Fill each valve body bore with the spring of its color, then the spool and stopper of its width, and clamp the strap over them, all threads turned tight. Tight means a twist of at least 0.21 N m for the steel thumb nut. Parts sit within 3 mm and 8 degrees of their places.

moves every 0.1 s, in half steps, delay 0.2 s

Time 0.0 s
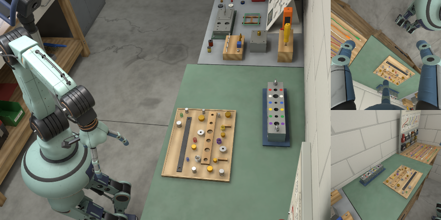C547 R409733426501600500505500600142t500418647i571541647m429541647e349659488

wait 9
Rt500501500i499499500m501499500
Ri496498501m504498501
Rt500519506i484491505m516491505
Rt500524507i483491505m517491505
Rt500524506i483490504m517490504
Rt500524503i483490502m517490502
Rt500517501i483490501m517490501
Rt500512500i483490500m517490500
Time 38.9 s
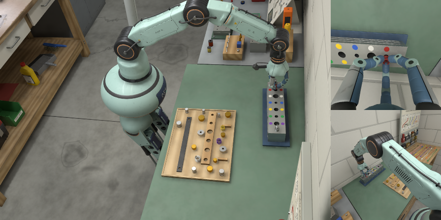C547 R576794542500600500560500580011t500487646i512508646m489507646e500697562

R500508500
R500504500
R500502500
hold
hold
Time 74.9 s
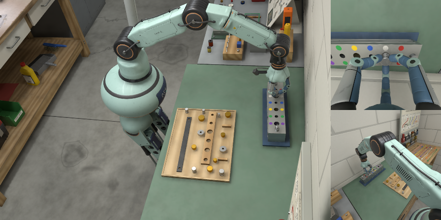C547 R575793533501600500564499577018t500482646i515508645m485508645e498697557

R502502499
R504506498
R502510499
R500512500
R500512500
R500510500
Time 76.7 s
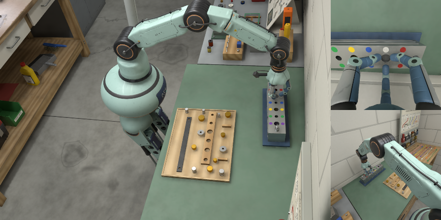C547 R575796533501600500564499577025t500479646i518510646m483510646e499699557

Rm498501501
Ri501501501
R499498498m499501500
R492490489
R480482476
R462484450
R443492428
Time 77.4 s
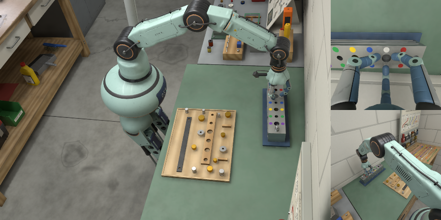C547 R574795531500600500564499577030t500477647i520511647m480511646e498697556

R434498415
R431502414
R431506414
R434508415
R433512414
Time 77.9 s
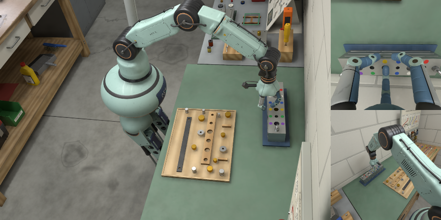C547 R558794511501600500564499577030t500477647i520511647m480511646e489690545

R431514414
R431514414
R432514416
R432514416
R434514415
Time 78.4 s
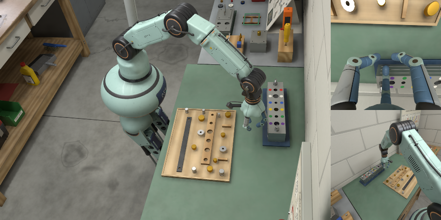C547 R539797488501600500564499577030t500477647i520511647m480511646e481689533

R434514415
R434514415
R431516414
R435514417
R440514423
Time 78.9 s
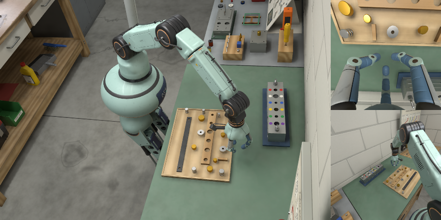C547 R520801464501600500564499577030t500477647i520511647m480511646e472694520

R449512434
R461508453
R475504470
R490502485
hold
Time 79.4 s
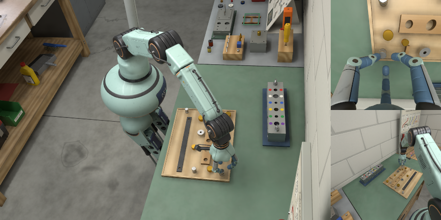C547 R506804447501600500564499577030t500477647i520511647m480511646e466700512

hold
hold
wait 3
R501506502
R501514502501498502500
R502522504
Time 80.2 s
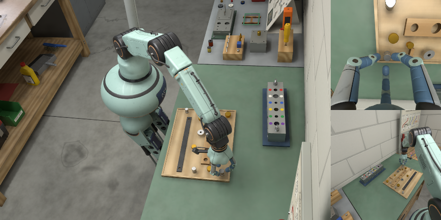C547 R505804446500600500564500577030t500477647i520511647m480511646e466700511

R502526504500500500500
R499522503
R499512503
R501506502
hold
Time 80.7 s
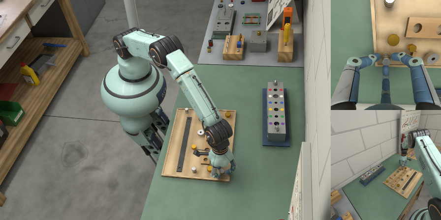C547 R506810447500600500564500577030t500477647i520511647m480511646e467703511

hold
hold
Rt500505500i495498500m504498500
R500502500
Rt500505500i495497500m504498500
Rt500504500i496498500m504498500
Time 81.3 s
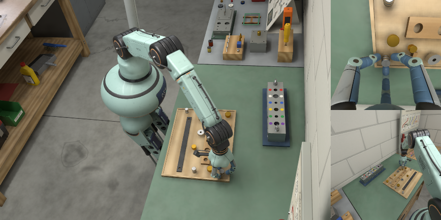C547 R506810447500600500564500577024t500481647i517510647m482510646e467703511

Rt500503499i496498498m503498499
R501498502t500506497i492495495m507496496
R511492508t500508496i490494494m509495495
R526482518t500507497i492495496
R549472535t500508496i491494495m509495495
